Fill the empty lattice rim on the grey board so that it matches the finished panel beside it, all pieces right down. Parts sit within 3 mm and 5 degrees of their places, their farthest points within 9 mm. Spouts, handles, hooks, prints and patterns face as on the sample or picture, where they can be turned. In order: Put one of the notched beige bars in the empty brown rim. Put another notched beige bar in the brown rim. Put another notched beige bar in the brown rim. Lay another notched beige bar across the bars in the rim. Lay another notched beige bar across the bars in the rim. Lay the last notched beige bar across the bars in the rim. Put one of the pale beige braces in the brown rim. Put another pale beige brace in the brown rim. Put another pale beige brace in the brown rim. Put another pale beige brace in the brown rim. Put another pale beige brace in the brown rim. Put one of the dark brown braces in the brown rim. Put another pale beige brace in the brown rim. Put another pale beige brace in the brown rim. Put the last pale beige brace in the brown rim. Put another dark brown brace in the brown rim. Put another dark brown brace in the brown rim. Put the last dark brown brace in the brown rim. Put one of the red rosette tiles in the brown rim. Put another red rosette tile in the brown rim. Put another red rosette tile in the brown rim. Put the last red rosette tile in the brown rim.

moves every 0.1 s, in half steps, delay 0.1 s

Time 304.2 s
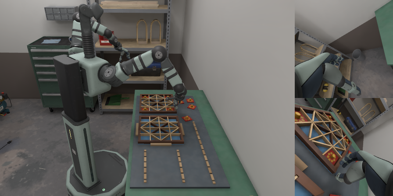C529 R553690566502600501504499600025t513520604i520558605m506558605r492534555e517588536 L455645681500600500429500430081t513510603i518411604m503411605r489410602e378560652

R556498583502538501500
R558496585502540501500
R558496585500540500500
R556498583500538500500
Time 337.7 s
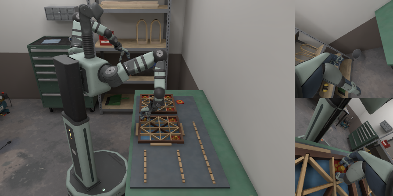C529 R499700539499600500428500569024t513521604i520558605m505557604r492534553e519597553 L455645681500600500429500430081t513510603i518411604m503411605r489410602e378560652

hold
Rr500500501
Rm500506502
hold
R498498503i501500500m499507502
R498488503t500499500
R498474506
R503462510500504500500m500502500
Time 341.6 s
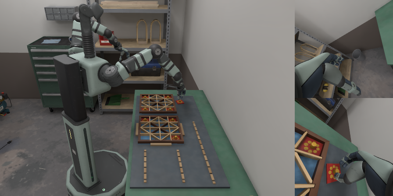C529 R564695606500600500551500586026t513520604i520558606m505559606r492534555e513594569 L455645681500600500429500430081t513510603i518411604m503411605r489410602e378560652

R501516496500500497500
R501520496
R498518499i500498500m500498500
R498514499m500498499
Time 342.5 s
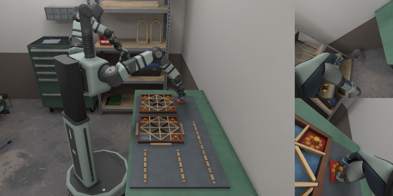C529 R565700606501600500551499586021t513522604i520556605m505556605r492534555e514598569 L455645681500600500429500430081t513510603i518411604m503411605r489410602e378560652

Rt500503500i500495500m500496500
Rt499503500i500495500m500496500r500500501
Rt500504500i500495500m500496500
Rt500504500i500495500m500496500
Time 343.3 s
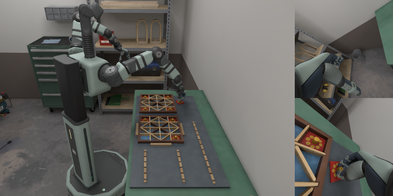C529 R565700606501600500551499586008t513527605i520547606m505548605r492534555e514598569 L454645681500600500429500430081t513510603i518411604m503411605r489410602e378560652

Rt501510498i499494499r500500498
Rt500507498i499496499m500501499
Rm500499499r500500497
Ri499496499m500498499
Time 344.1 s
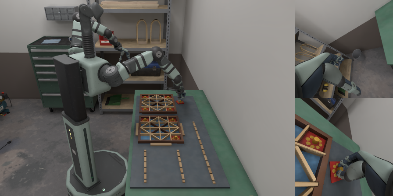C529 R565700606501600500551499586007t512528605i520547606m505548605r492534551e514598569 L455645681500600500429500430081t513510603i518411604m503411605r489410602e378560652

R494466495i499495498
R483460476502502501500r500500499
R469458452
R456470427503504502500
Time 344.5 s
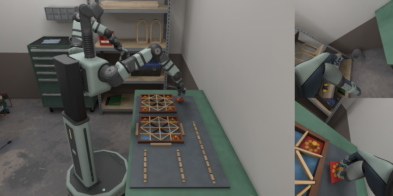C529 R563693604501600501552499586007t513528604i520546606m505548605r492535550e512592568 L455645681500600500429500430081t513510603i518411604m503411605r489410602e378560652

R446484411502506504500t501507498e492464465
R441494404502506504500r500501499
R441498404502506504500m500497499
R439500403502506504500t502507498i499495498
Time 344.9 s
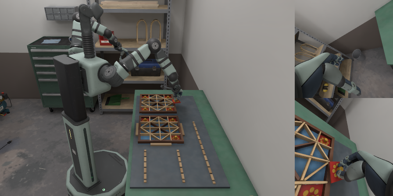C529 R553688586499600502555499584007t512528604i520546606m505548605r492535549e510583560 L454645681500600500429500430081t513510603i518411604m503411605r489410602e378560652

R439500403502506504500
R441500401502506504500m500498499
R441500401502506504500
R439500403502504504500
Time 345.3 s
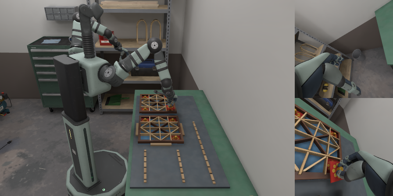C529 R541689565496600504559499581006t513528604i520546605m505548605r492536549e511579546 L455645681500600500429500430081t513510603i518411604m503411605r489410602e378560652

R441500404502504504500
R441498404503506502500
R441498404502506504500
R441500404502506504500
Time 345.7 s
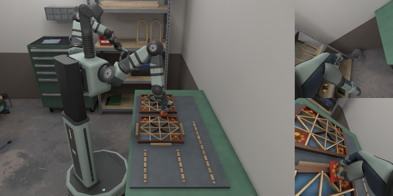C529 R529689545494600507562498578006t513528604i520546605m505548605r492536549e511580530 L455645681500600500429500430081t513510603i518411604m503411605r489410602e378560652

R439500403502506504500
R438500402502506504500
R439500403502504504500
R441500404502504504500
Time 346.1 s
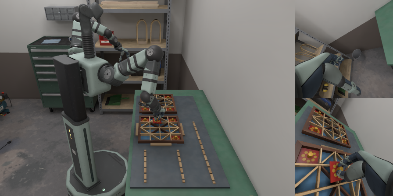C529 R516689524492599509566499575006t513528604i520546605m505548605r492536549e510583515 L455645681500600500429500430081t513510603i518411604m503411605r489410602e378560652

R441500404502506504500
R446502411500506503500e477526436
R452506423500504503500e475524442
R462508444500504503500
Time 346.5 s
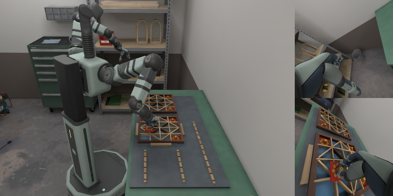C529 R505689504490599511569499573006t513528604i520546605m505548605r492536549e507590502 L455645681500600500429500430081t513510603i518411604m503411605r489410602e378560652

R476510466
R488510483
R495510493500500500500
R497504498
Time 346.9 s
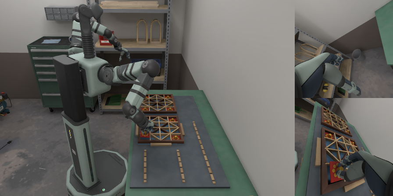C529 R500691495489599511570499571006t513528604i520546605m505548605r492536549e505595495 L455645681500600500429500430081t513510603i518411604m503411605r489410602e378560653

hold
hold
hold
hold
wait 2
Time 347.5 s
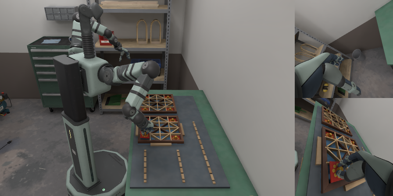C529 R500692495489599512570499571006t513528604i520546605m505548605r492536549e505595495 L455645681500600500429500430081t513510603i518411604m503411605r489410602e378560652

R498504503504502498500
R499508504507502498500
R499512502506500499500
R498512499
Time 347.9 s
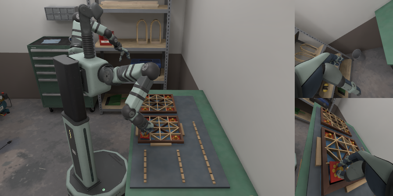C529 R500693495490598515571497571006t513528604i520546605m505548605r492536549e504597493 L455645681500600500429500430081t513510603i518411604m503411605r489410602e378560652

R502508497502500501500
R505502494498500499500
R500502497491500493500i498494498
R496506502484500485500
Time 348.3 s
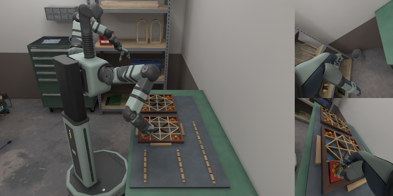C529 R501695494490599514570497571006t513528604i520546606m505548605r492536549e504599492 L455645681500600500429500430081t513510603i518411604m503411605r489410602e378560652

R493508505484500482500
R493508505486500486500
R495506503492500491500
hold
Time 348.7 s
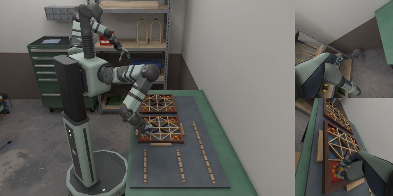C529 R500697495501600503570497571007t513527604i520546606m505548605r492536549e505599492 L455645681500600500429500430081t513510603i518411604m503411605r489410602e378560652

hold
hold
hold
hold
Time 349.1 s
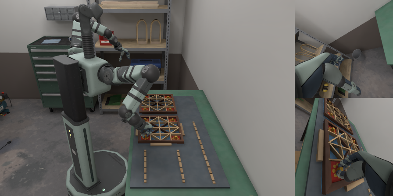C529 R500697495502600503570496571007t513527604i520546606m505548605r492536549e505600492 L455645681500600500429500430081t513510603i518411604m503411605r489410602e378560652

hold
R498502499t502512497i498492497m500497499
R497506500t503519493i498489495m500493497
R497508500t503521492i497488495r500500499
R498508499m499492497
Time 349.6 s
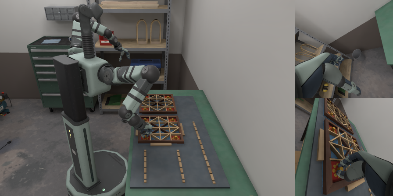C529 R500698495502600503570497571005t513528604i520545605m506548605r492536549e505600492 L455645681500600500429500430081t513510603i518411604m503411605r489410602e378560652

R497506500i497488495
R499504502t502515495i499490496m499494497
Rt501505499i500497499m500498499
Rt501500500i500501500m501501500
Rt501500500i500502500
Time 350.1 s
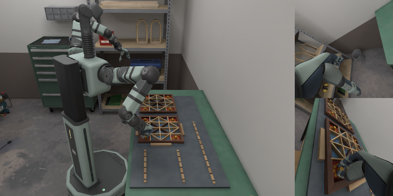C529 R500699495502600503570497571005t512528604i520545605m504547605r492536548e504601491 L454645681500600500429500430081t513510603i518411604m503411605r489410602e378560653

Rt500500499m501502500
Rt500500499i499501500
Rt500498500i500503500m500504500
Rt500494500i500510500m500507500r500499502
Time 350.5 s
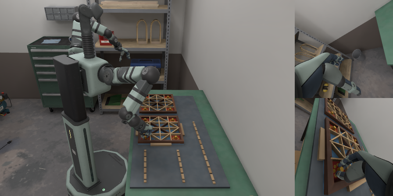C529 R500699495502600503570497571010t512526604i520548606m506550605r492536548e505601491 L455645681500600500429500430081t513510603i518411604m503411605r489410602e378560652

Rt500492500i500510500m500507500r500499504
Rt500492500m500507501r500499505
Rt500496500m500507501r500499505
Rt500501500r500499504
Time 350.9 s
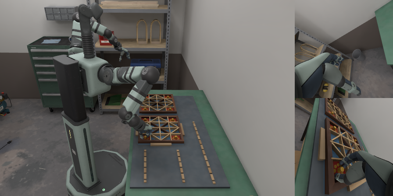C529 R500699495502600503570497571025t512518604i520558606m506554604r492534552e504601491 L455645681500600500429500430081t513510603i518411604m503411605r489410602e378560652

Rt500503500m499507501
hold
Rm499507502
hold
Rm500507502
R503498500m500507502
R503488500m500507502
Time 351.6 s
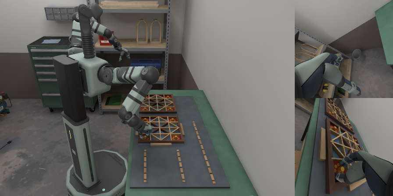C529 R499699495502600503570497571024t512520604i519558606m505556605r492534555e504601491 L454645681500600500429500430081t513510603i518411604m503411605r489410602e378560652

R502476501m499507502
R500468500
R497460500m500498500
R499444504m501495499e493448525
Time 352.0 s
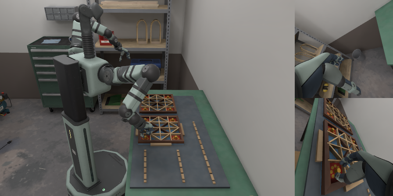C529 R500695495502600503570496571027t512521604i519558606m505563607r492534555e505598493 L455645681500600500429500430081t513510603i518411604m503411605r489410602e378560652

R507430511t500498501i500502500m501498499e483424535
R523424526499500502500m500500499e485414557
R539424541t500498500e495420580
R550444553497500500500
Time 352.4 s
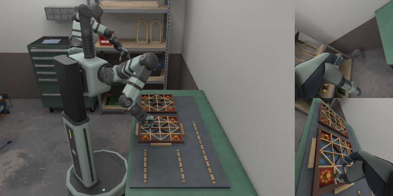C529 R502682498502600503570497571028t512519605i519559606m505560606r492534555e502584501 L454645681500600500429500430081t513510603i518411604m503411605r489410602e378560652

R552468557497500500500
R538484546
R523490529
R512494514
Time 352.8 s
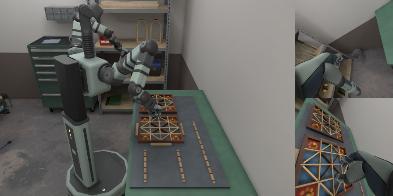C529 R513673509500600500570499571029t512518604i520560606m505561606r492534555e503574517 L455645681500600500429500430081t513510603i518411604m503411605r489410602e378560652

R507496508
R502498504500500500500
hold
R498498499
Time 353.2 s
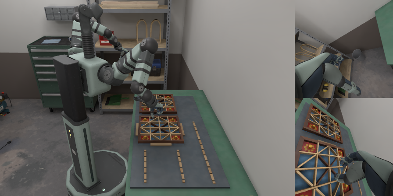C529 R515673512500600501570499571029t512518604i520560606m505561606r492534555e503573520 L455645681500600500429500430081t513510603i518411604m503411605r489410602e378560652

hold
hold
hold
hold
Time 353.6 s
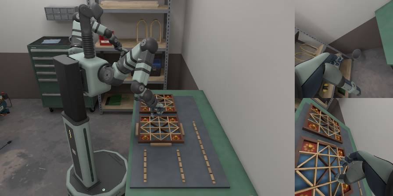C529 R515673511500600501570499571029t512518604i520560606m505561606r492534555e503573520 L455645681500600500429500430081t513510603i518411604m503411605r489410602e378560652

hold
hold
hold
hold
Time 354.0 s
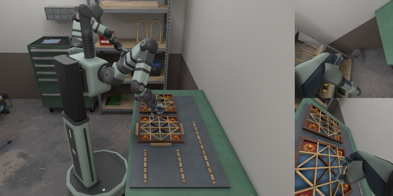C529 R515673511500600501570499571029t512518604i520560606m505561606r492534555e503573520 L455645681500600500429500430081t513510603i518411604m503411605r489410602e378560652

done
